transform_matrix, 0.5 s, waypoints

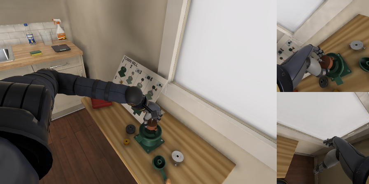R 547 18 549, 0 0 -100, 100 0 0, 96, tips 15 -12 123, 21 106 124, 4 106 125, -13 107 122, -28 104 102. L 441 431 140, 0 0 -100, -95 -31 0, 49, tips 16 -15 124, 23 -79 125, 6 -79 125, -10 -43 56, -22 -42 51. Camera 195 12 661, 30 75 -59, 94 -34 5
right matrix: 0.000 1.000 -0.001 0.547 1.000 0.000 -0.001 0.018 -0.001 -0.001 -1.000 0.549; gripper: 0.096; thumb: 0.015 -0.012 0.123; index: 0.021 0.106 0.124; middle: 0.004 0.106 0.125; ring: -0.013 0.107 0.122; little: -0.028 0.104 0.102
left matrix: 0.309 -0.951 -0.001 0.441 -0.951 -0.309 0.002 0.431 -0.002 0.000 -1.000 0.140; gripper: 0.049; thumb: 0.016 -0.015 0.124; index: 0.023 -0.079 0.125; middle: 0.006 -0.079 0.125; ring: -0.010 -0.043 0.056; little: -0.022 -0.042 0.051

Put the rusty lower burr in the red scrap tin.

right matrix: -0.001 1.000 0.000 0.546 1.000 0.001 0.000 0.017 0.000 0.000 -1.000 0.549
left matrix: 0.327 -0.945 0.002 0.430 -0.945 -0.327 0.002 0.455 -0.002 -0.003 -1.000 0.220; gripper: 0.035; thumb: 0.017 -0.035 0.121; index: 0.022 -0.067 0.123; middle: 0.006 -0.071 0.123
